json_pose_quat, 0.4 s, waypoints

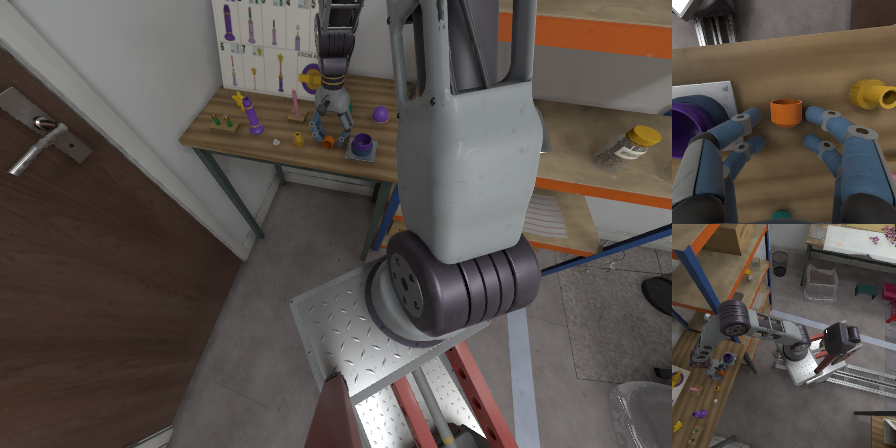R 812 -67 822, -9 8 -99, 67 75 0, 49, tips 18 -33 147, 18 32 147, -18 32 147, -18 -32 147. Base. Head -25 62. Camera 287 163 1314, 42 -20 -88, -42 -91 0
{"arm": {"position": [0.812, -0.067, 0.822], "rotation": [0.055, -0.356, -0.933, -0.021], "gripper": 0.049, "thumb": [0.018, -0.033, 0.147], "index": [0.018, 0.032, 0.147], "middle": [-0.018, 0.032, 0.147], "ring": [-0.018, -0.032, 0.147]}, "base": [0.000, 0.000, 0.000], "head": [-0.437, 1.083]}

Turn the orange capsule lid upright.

{"arm": {"position": [0.814, -0.065, 0.821], "gripper": 0.036, "thumb": [0.018, -0.025, 0.147], "index": [0.018, 0.025, 0.147], "middle": [-0.018, 0.024, 0.147], "ring": [-0.018, -0.024, 0.147]}}
